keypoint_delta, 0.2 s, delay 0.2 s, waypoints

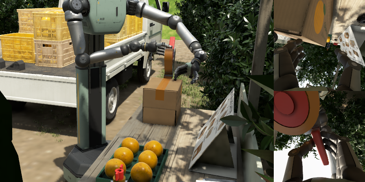R 222 309 2059, 98 0 -22, 18 60 78, 17, tips 0 -19 145, 23 11 144, 0 16 146, -23 20 147. L 293 456 1841, -52 47 -72, 85 18 -49, 90, tips 0 54 145, 23 -54 146, 0 -53 147, -23 -52 146. Base. Camera 683, 1 28 96, 100 -3 0

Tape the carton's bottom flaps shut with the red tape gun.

R500520540503507514497493486t500523489i500485493m500491497r500484495 L497505501500501503507506498t500500500i500510502m500500500r500501501 B500500500
